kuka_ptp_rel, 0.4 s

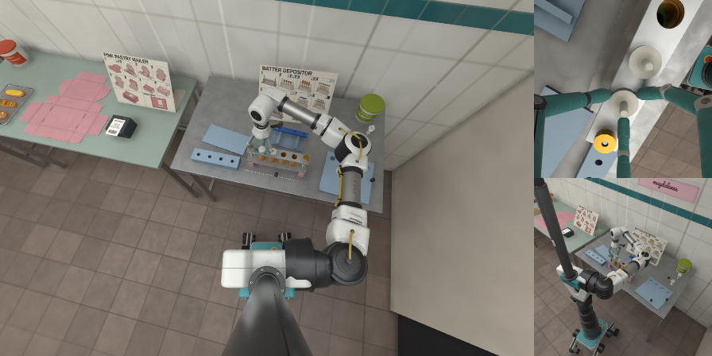R joints 84 20 -83 79 -96 93 76, 550 22 178, -1 2 -100, -96 29 2, 36, tips 0 -24 199, 22 12 199, -20 12 199. Torso joints 446. Base. Head 0 69. Camera 38 -5 1095, 36 0 -93, 0 -100 0

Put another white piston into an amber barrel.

GRIP(48.7)
SET_thumb({thumb_x 0.0, thumb_y -5.2, thumb_z 0.0})
SET_index({index_x 3.7, index_y 2.4, index_z 0.0})
SET_middle({middle_x -6.5, middle_y 3.0, middle_z 1.1})
